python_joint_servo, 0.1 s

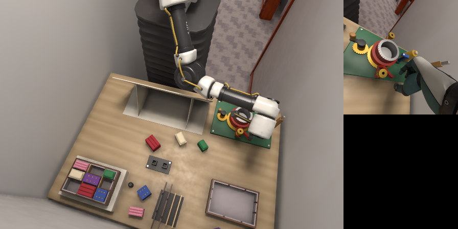R joints 25 32 74 57 -90 -83, 477 -406 108, 8 -17 -98, 27 95 -14, 17, tips 15 24 125, 15 69 125, 7 43 75, -10 40 67, -21 39 59. Torso joints 448. Base. Camera 268 -831 953, -17 41 -90, 93 37 -1
arm.servo_j([0.428, 0.562, 1.287, 1.002, -1.575, -1.453])
arm.gripper.move(0.017)
arm.move_thumb(0.015, 0.024, 0.125)
arm.move_index(0.015, 0.069, 0.125)
arm.move_middle(0.007, 0.043, 0.075)
arm.move_ring(-0.010, 0.040, 0.067)
arm.move_little(-0.021, 0.039, 0.059)
torso.move(0.448)
base.move(0.000, 0.000, 0.000)

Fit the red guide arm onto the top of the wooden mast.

arm.servo_j([0.421, 0.542, 1.294, 1.018, -1.578, -1.525])
base.move(0.000, 0.000, 0.001)
